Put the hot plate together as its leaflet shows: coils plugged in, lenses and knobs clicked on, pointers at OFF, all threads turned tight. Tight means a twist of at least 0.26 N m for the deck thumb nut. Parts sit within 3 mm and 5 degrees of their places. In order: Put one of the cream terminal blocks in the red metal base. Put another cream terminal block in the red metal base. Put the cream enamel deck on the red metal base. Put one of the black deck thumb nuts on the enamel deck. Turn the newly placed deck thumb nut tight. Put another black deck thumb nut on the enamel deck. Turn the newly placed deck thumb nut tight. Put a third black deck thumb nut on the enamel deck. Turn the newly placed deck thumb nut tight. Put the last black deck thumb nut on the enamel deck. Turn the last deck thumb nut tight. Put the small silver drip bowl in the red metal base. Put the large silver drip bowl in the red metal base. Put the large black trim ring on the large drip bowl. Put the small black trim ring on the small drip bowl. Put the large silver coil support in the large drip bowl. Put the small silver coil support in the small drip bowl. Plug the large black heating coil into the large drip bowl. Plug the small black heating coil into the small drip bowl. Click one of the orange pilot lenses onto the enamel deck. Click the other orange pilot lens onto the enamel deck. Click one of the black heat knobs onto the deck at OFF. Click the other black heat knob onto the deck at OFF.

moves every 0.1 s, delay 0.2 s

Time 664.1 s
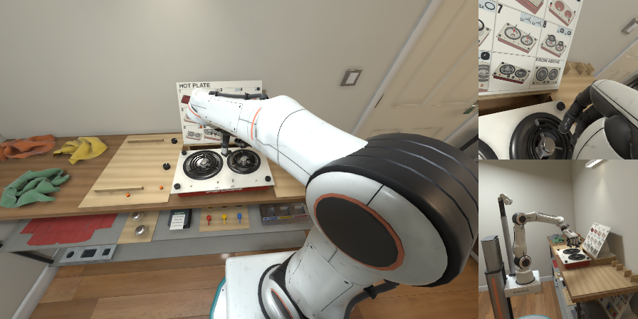C545 R496616382501600501570499571023t523534656i524595657m509562605r486557594l469556584e532531270 E495545

Ri500496500 B485561499
B484563499
Rt500501500 B485563499
Rt500502500 B485562499
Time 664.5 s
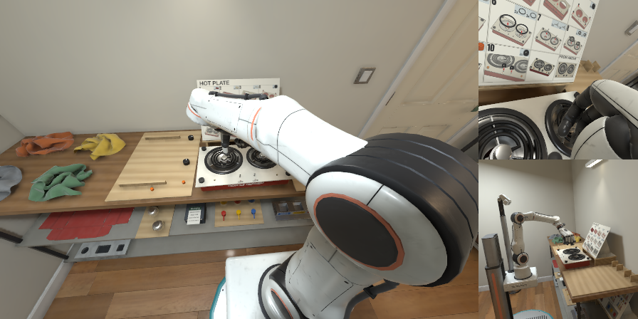C545 R496616382501600501571499571013t524542655i525590657m509562605r486557594l469556584e532531270 E495545

Rt500499499i500499499 B486559498
Rt500501499i500497499m500500499r500500499l501500499 B487554498
Rt500501500i500499500m500500501r499500500l501500500 B488549499
Rt500502500i500498500m500500501r499500500 B490541500
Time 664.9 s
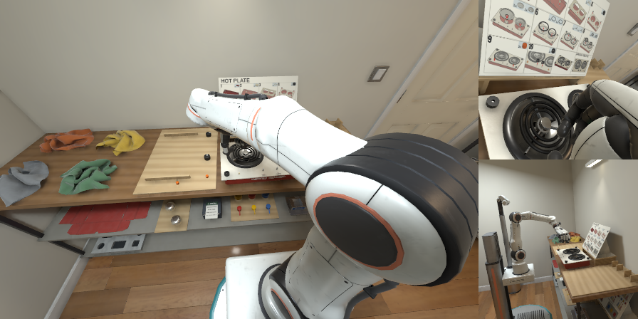C545 R496616382501600501571498571012t524542654i525588657m509562605r486557594l470556584e532531270 E495545

Rt500502500i500501500r500500501 B493531500
B495521499
B497511499
hold
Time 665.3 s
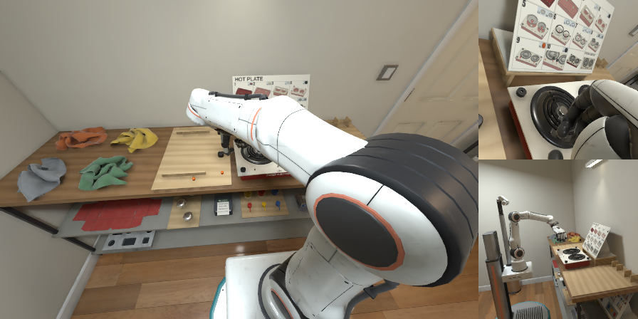C545 R496616382501600501571498571009t524544654i525588657m509561605r486557594l470556584e534531270 E495545

hold
hold
hold
hold
